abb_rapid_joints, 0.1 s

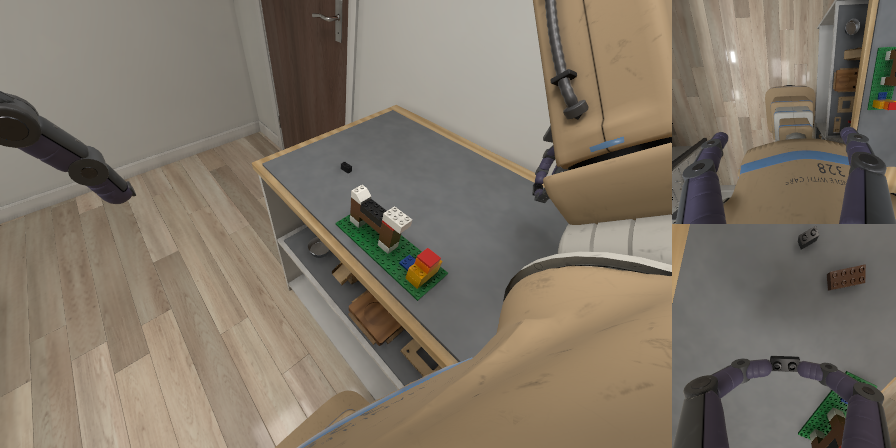R joints 132 22 90 110 60 27 15, 169 -613 151, 1 -2 -100, -43 90 -2, 25, tips 0 -21 130, 0 21 130. L joints 170 -6 -120 83 -61 81 -91, 279 51 399, 0 0 -100, 0 -100 0, 126, tips 0 75 146, 0 -74 147. Torso joints 443. Base. Head -38 48. Camera 87 -52 510, 53 -41 -74, -62 -79 0
T_ROB_R: MoveAbsJ [132.1,21.5,90.3,110.3,60.2,27.3,15.0], vmax, fine, tool0;
T_ROB_R: g_MoveTo 25.4;
T_ROB_R: Set_thumb [0.0,-20.6,129.7];
T_ROB_R: Set_index [0.0,21.4,130.0];
T_ROB_L: MoveAbsJ [169.8,-6.3,-120.4,82.6,-60.6,81.4,-90.7], vmax, fine, tool0;
T_ROB_L: g_MoveTo 126.1;
T_ROB_L: Set_thumb [0.0,74.6,146.0];
T_ROB_L: Set_index [0.0,-74.1,146.5];
Set_torso [442.8];
Set_base [0.0,0.0,0.0];
Set_head [-38.0,47.9];

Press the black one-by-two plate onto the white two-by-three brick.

T_ROB_R: MoveAbsJ [131.9,11.2,94.5,120.5,57.5,26.3,29.8], vmax, fine, tool0;
T_ROB_R: g_MoveTo 10.9;
T_ROB_R: Set_thumb [0.0,-14.4,126.5];
T_ROB_R: Set_index [0.0,11.4,125.6];
T_ROB_L: MoveAbsJ [169.6,-6.2,-120.0,82.8,-60.7,81.0,-90.5], vmax, fine, tool0;
Set_torso [443.6];
Set_base [-0.1,-0.2,0.0];
